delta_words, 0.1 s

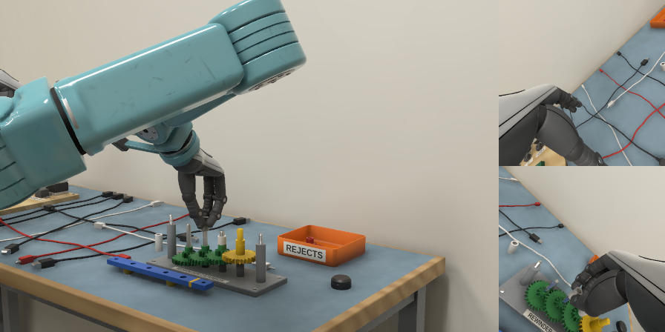R -77 281 1082, 4 100 6, 62 -7 78, 1, tips 15 39 123, 25 59 126, 6 51 124. L -449 170 1288, 0 100 0, -62 0 -78, 96, tips 15 12 123, 21 -106 124, 4 -106 125. Base. Camera 375, 0 17 98, 100 1 0

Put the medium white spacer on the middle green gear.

R down 13 near 1 close 1t502506498i497492497m500502501 L right 0 B500500500
